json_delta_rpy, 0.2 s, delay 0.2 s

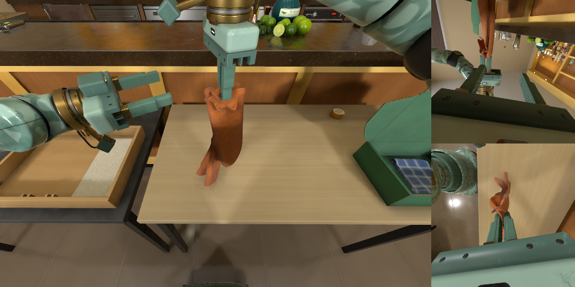R 477 -19 350, 0 0 -100, 94 34 0, 6. L 469 110 363, 47 -88 0, 88 47 9, 70. Base. Head 0 49. Camera 178 0 530, 66 0 -75, 0 -100 0

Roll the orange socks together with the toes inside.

{"right": {"position": {"x": 0.0, "y": 0.6, "z": 2.3}, "rotation": {"roll": 0.0, "pitch": -0.1, "yaw": -0.2}, "grip": 0.06}, "left": {"position": {"x": -0.9, "y": -0.7, "z": -0.5}, "rotation": {"roll": -0.1, "pitch": 0.2, "yaw": -0.3}}}
